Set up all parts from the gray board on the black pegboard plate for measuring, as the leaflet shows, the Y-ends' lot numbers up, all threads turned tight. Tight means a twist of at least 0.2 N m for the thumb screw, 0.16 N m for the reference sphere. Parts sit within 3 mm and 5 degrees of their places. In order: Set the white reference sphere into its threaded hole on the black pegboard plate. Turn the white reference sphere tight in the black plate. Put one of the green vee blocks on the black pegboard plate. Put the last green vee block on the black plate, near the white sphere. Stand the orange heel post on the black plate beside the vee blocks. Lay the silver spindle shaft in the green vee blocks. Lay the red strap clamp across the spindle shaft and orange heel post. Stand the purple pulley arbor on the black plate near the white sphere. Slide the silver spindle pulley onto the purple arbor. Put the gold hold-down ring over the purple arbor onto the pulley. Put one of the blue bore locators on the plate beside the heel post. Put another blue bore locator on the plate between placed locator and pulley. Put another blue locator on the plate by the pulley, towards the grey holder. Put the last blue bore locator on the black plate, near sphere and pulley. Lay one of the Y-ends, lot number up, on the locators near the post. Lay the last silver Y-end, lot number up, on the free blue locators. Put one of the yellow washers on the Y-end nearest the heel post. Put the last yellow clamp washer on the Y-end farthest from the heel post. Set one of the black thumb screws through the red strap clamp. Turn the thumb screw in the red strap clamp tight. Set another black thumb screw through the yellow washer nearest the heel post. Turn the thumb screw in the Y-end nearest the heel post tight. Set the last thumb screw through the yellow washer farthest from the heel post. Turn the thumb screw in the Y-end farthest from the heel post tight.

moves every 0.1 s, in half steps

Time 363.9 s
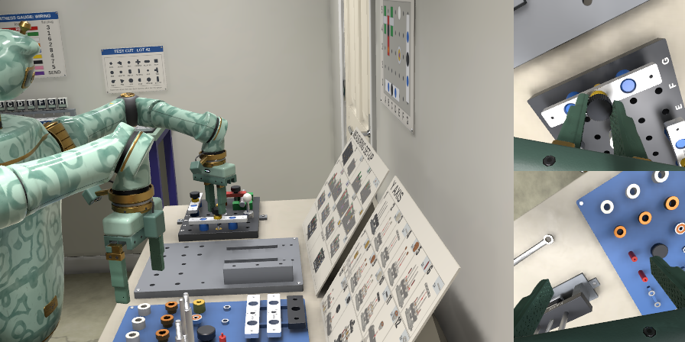C516 R442612487500600500532500595110e392563435 L463639647500600501430500572026e405575689

L500498500498614499500
L500498500498614499500e502500501
L500498500500614500500
L501498498500614500500
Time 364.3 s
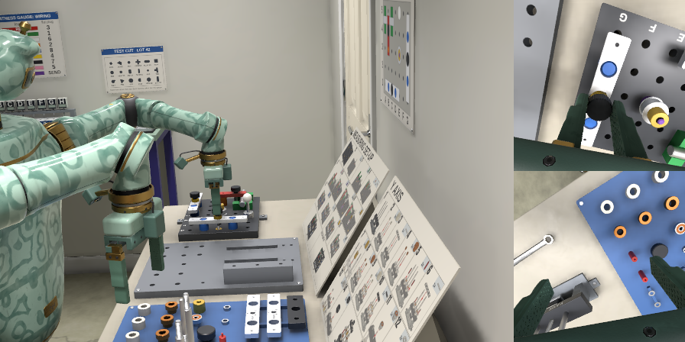C516 R442612487500600500532500595110e392563435 L463639647500600501507499600026e405576689

L501498498500614500500
L501498498500614500500
L501498498500614500500
L501498498500614500500
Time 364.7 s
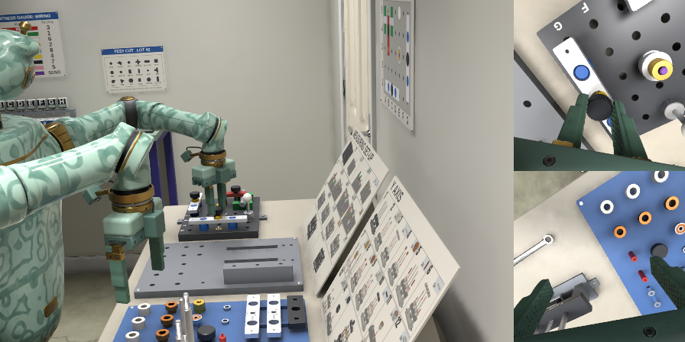C516 R442612487500600500532500595110e392563435 L463639648501600501579499562026e405578689

L499498497500614500500e499498502
L499498497499614502500
L499498497499614502500
L499498497499614502500
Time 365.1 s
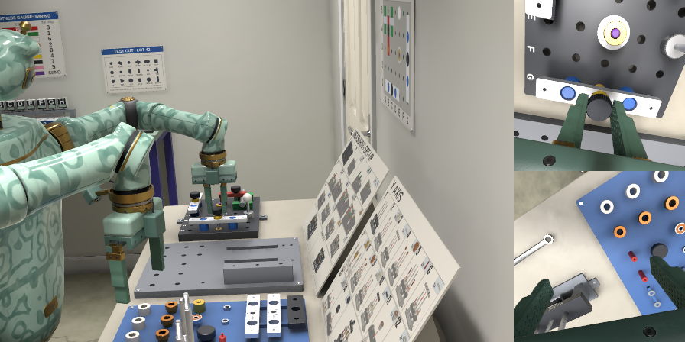C516 R442612487500600500532500595110e392563435 L463639648500600501600500493026e405578689

L499498497500614500500
L499498497500614500500
L499498497499614502500
L499498497499614502500
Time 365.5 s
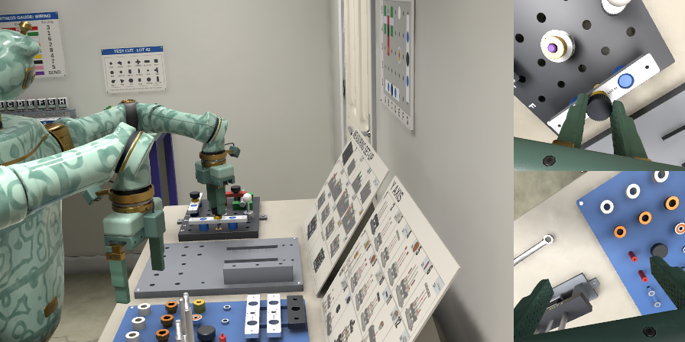C516 R442612487500600500532500595110e392563435 L464639648500600501553500415026e405580690

L499498497500614500500e500500500
L499498497500614500500
L498498499500614500500
L498498499499614502500
